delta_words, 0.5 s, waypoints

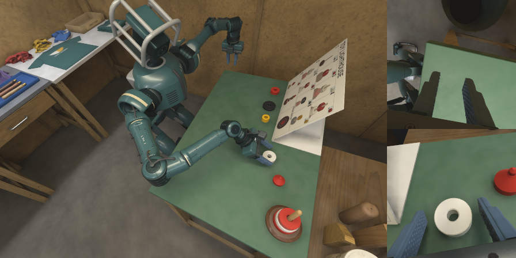R 221 672 352, 73 65 -21, -27 0 -96, 70. L 146 625 940, 0 100 1, 89 1 -46, 32. Base. Camera 1506, -10 79 60, 99 13 0

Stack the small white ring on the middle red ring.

R right 4 down 17 near 1 tipaway 0 B500500500
